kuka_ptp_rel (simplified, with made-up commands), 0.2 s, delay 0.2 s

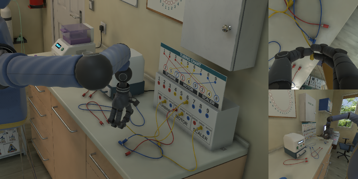R joints 124 59 -123 130 -77 10 -57, 575 -348 1003, 1 0 -100, -82 -57 -1, 0, tips 0 -13 159, 15 2 158, -15 12 161. Torso joints 685. Base. Camera 79 -1747 1909, 33 84 -44, 94 -34 5

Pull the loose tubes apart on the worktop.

PTP_REL {A1 1.50, A2 3.19, A3 -0.01, A4 0.19, A5 -2.44, A6 0.56, A7 -6.45}
